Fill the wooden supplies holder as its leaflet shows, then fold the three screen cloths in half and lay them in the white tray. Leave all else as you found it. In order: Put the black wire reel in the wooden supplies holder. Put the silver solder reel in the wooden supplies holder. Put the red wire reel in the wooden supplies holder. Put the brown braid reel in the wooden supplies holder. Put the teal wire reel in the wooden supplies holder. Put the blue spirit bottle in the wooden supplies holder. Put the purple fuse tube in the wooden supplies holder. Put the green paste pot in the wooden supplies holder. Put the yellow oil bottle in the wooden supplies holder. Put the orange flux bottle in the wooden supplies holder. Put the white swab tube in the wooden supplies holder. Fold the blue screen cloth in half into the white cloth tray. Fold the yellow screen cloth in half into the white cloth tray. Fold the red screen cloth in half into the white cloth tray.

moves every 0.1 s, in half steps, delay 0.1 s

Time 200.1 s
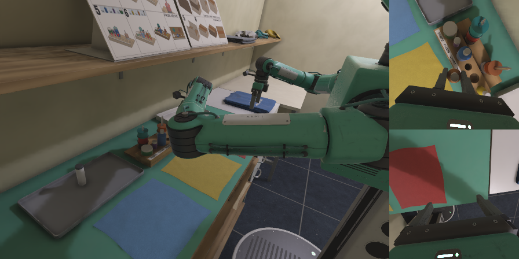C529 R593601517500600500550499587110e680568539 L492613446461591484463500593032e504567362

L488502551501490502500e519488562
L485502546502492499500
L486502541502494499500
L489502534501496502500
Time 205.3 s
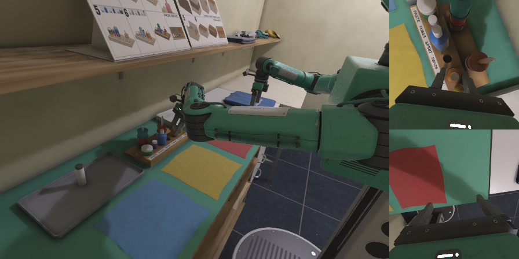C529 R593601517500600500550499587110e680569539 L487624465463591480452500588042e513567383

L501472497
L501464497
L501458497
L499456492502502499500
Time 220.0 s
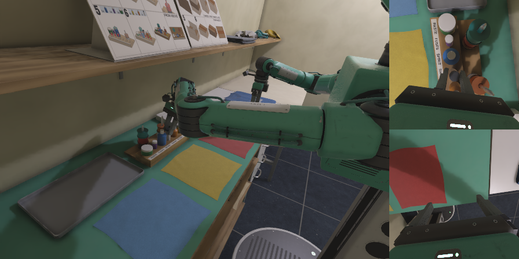C529 R593601517500600500550499587110e680569539 L481620455472593475433500574039e508561376

hold
hold
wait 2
L501492497
L501486497
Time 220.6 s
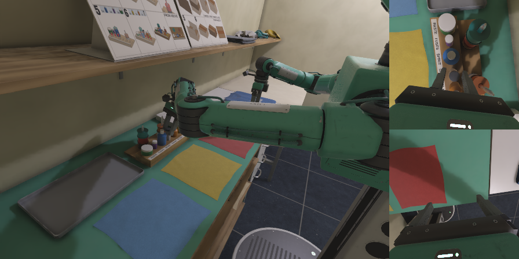C529 R593601517500600500550499587110e680569539 L481620455472593475433500574040e508561377

L501480497
L501476497
L501468497
L500462496
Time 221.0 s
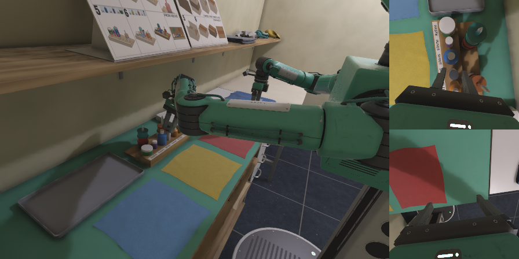C529 R593601517500600500550499587110e680569539 L481617455472593475433500574040e508559376

L501458493
L501460487502500499500
L503470472503498497500
L505482456506498495500
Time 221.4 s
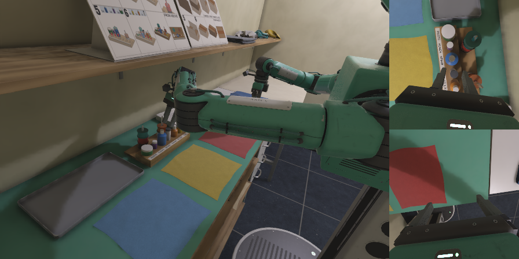C529 R593601517500600500550500587110e680569539 L481608453473593475433500574040e507556375

L508492439508498492500
L509500426509498490500
L510504419510496489500
L510504414512496488500e483510403
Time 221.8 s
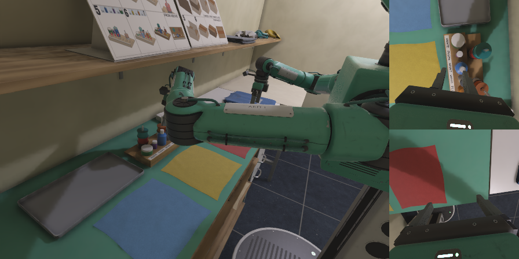C529 R593601517500600500550500587110e680569539 L483607443477595479432500573040e502557361

L509502413512496488500
L509502413510496489500
L509504417510496489500
L510504423510496489500
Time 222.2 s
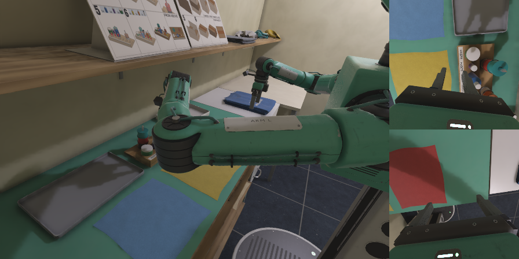C529 R593601517500600500550500587110e680569539 L484608425486598487430499571040e499559340

L509502428509496490500
L508500435507498490500
L507502442508498492500
L505502447508498492500
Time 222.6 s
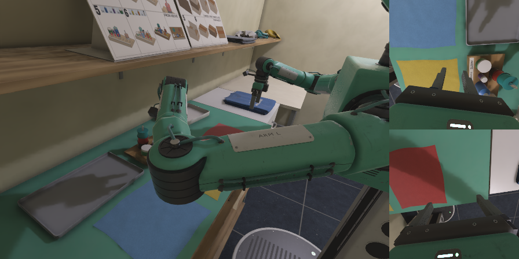C529 R593600517500600500550499587110e680569539 L486609409494600494428500570040e501561322

L505500452506498493500
L505500458504498494500
L505500467505498496500
L503500472505498496500
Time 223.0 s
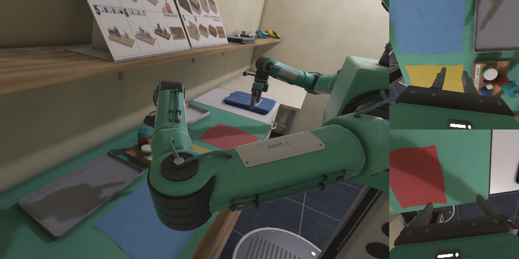C529 R593600517500600500550499587110e680569539 L487609400498600498427500569040e503562311

L504500479
L502500484
hold
L503498497502500499500
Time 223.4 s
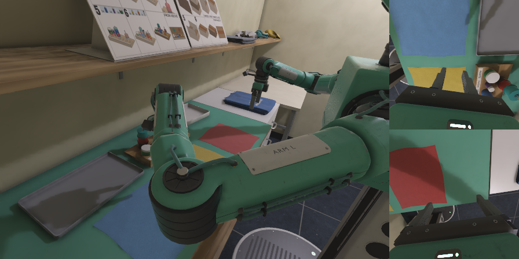C529 R593600517500600500550499587110e680569539 L487610397499600500427500568040e504562306

hold
L501498497
B500500501
B500500510
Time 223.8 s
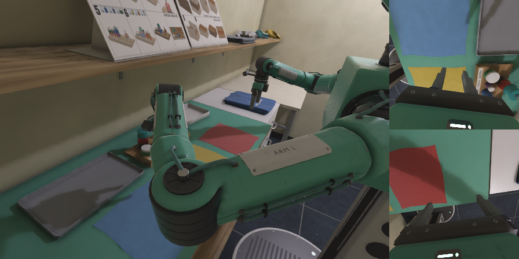C529 R593600517500600500550499587110e680569539 L487610396500600500427500568040e505562305

B500500527
B500500546
B500500558
L500500496500500500500 B500500563
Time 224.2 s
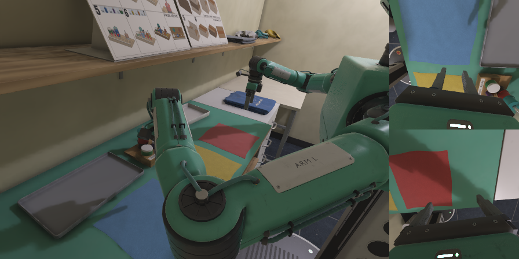C529 R580601512500600500541500591110e669569541 L486609382500600500421500561040e510562295

B500500560
B500500549
B500500532
hold
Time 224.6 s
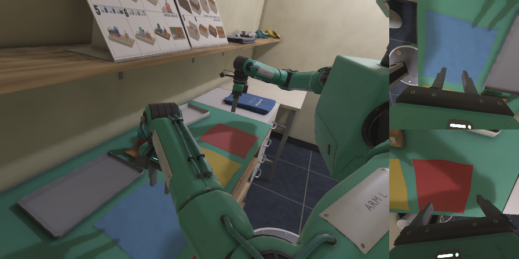C529 R561600500500600501527499596110e642569543 L488610357500600500412500548040e527562274

hold
hold
hold
hold
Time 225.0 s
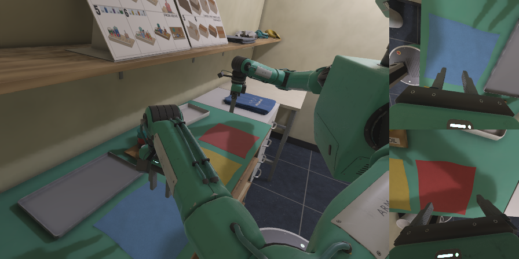C529 R559601499500600501526499597110e638569543 L488610355500600500412500547040e529562272

R499498494500502500460 L501498497500500500510
R498498490500504500460e487498499 L501498497
R495500485500508500460e482496499 L498500496
R493500479500510500463e477500497 L497500493
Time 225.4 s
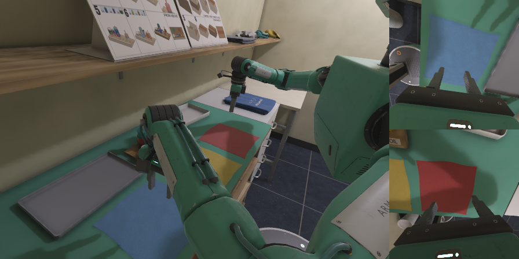C529 R559601498500600501527499596076e637569543 L488610355500600500412500547050e529562272

R490500472500512500500e469510494 L497500493
R488500468500514500500e464508494 L496502491
R484500463500518500500e461502496 L496502491500502500500
R481502458500520500500e456500494 L495500489
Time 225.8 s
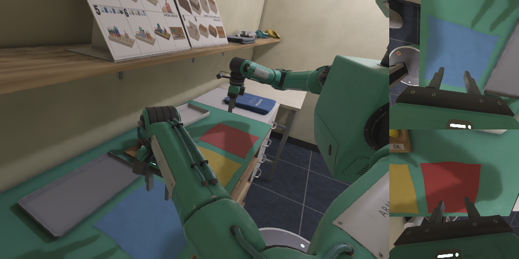C529 R556601492501600501536499593050e632569542 L487610354500600500412500547050e529562271

R481502452500522500500e448498491 L492500488
R479502448500524500500e445500490 L492502486
R475502443500528500500e439502486 L492502486
R472502438500530500500e433500482 L491502484500502500500
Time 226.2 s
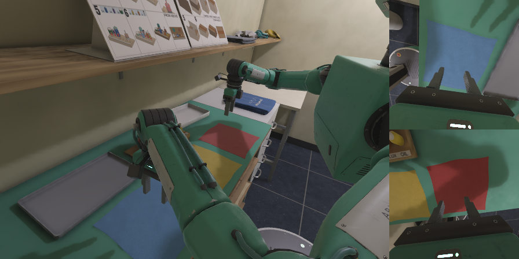C529 R552602482501600501552499586050e622569541 L485611351500600500412500548050e530562270

R472504432500532500500e426500476 L488502483
R469504426500536500500e422496473 L487504482
R466504423501538502500e420494468 L487502482501502502500
R465504421499538503500e420490463 L487504482
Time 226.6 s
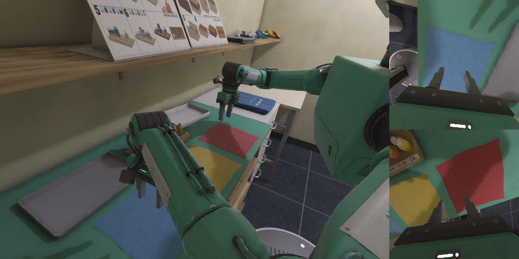C529 R545603468501600501571499570050e607568536 L482612348500600500413500549050e531562269

R467506421498538501500e424492462 L487504482500502500500
R466504423500538500500e422500454 L487504482
R466504423500538500500e424502448 L487502482500502500500
R465504421498538501500e426488448 L487502482
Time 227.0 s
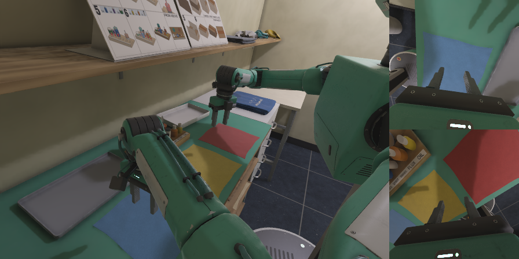C529 R538604454501600501586499552050e590567528 L480613345500600500413500550050e532562268

R466504423498538501500e433490447 L487502482
R466504423500538500500 L488502483500502500500
R468506422500538500500 L487504482
R466506423501538502500 L487504482
